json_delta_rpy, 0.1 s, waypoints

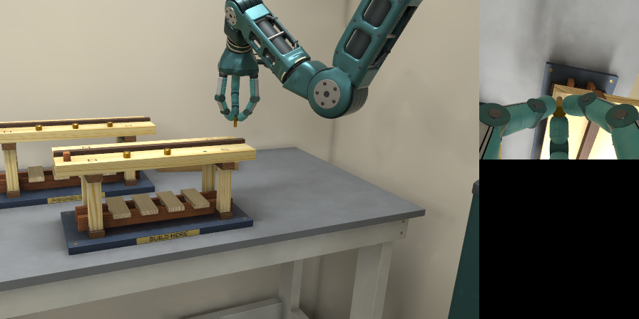R 494 -14 222, 1 -1 -100, -75 66 -1, 9, tips 0 -12 152, 11 6 152, -11 7 152. Base. Camera -222 762 425, 64 -71 -28, -73 -68 5

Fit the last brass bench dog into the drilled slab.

{"arm": {"position": {"x": -47.7, "y": 135.5, "z": 4.5}, "rotation": {"roll": 0.4, "pitch": 0.4, "yaw": 18.3}, "grip": 0.00, "thumb": {"thumb_x": 0.0, "thumb_y": 9.4, "thumb_z": -5.2}, "index": {"index_x": -13.0, "index_y": -7.4, "index_z": -7.4}, "middle": {"middle_x": 11.2, "middle_y": -6.6, "middle_z": -7.0}}}
